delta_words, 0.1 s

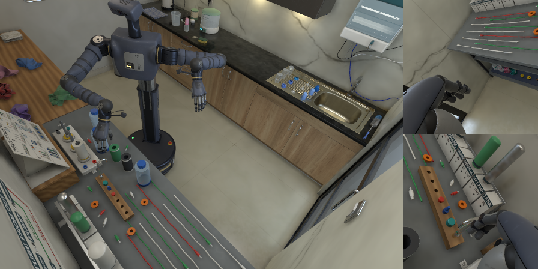R -424 1025 806, 0 100 1, -15 1 -99, 76, tips 15 1 124, 24 92 126, 6 92 125, -10 41 66, -21 40 59. L 51 868 1035, 0 100 0, -25 0 97, 96, tips 15 12 123, 21 -106 124, 4 -106 125, -13 -107 122, -28 -104 102. Base. Camera 2079, 8 74 67, 99 -11 0

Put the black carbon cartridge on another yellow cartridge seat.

R right 49 down 12 near 6 ccw 2 open 1t500499500i500500500m500501500r500500500l500499501 L right 0 tipaway 0 B500500500
